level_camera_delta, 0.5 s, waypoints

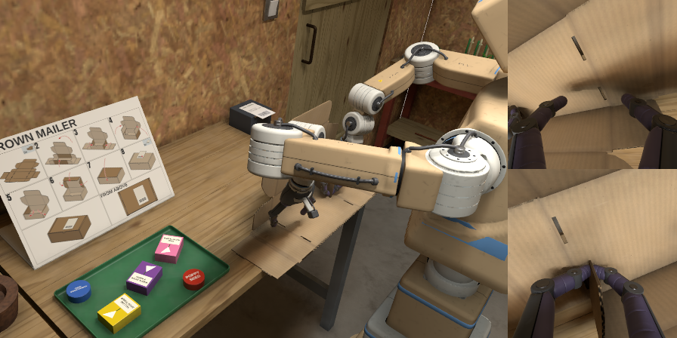R 289 785 1129, -20 98 -6, -85 -20 -48, 0, tips 0 -8 142, 0 4 144. L 157 760 968, -3 94 33, -88 13 -46, 75, tips 0 48 146, 0 -43 147. Base. Camera 1603, 4 54 84, 100 -8 0

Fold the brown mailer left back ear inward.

R500510500500500499500t500523487i500462470 L425496457532544502479t500488500i500517499 B500500500
